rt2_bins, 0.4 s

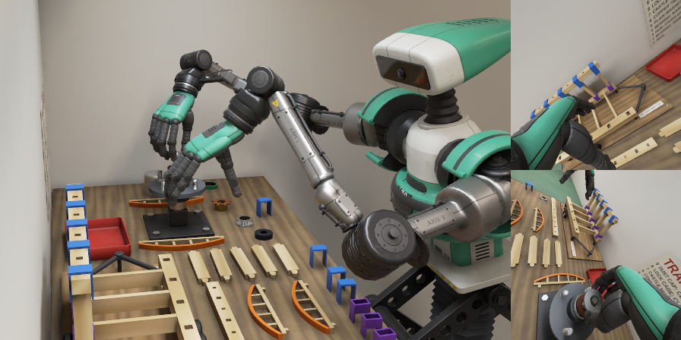R 565 -309 1046, 2 2 -100, 65 76 3, 40, tips 16 20 125, 21 75 125, 4 75 125, -12 69 122, -28 71 109. L 583 110 1094, 0 0 -100, -100 0 0, 96, tips 15 12 123, 21 -106 124, 4 -106 125, -13 -107 122, -28 -104 102. Base. Camera 819 1328 1541, -25 -92 -31, -97 25 2

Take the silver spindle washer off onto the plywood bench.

0 97 145 141 127 127 146 190 128 128 128 128 128 128 128 128 128 128 128 128 128 128 128 128 128 128 128 128 128 0 128 128 128 128 128 128 128 128 128 128 128 128 128 128 128 128 128 128
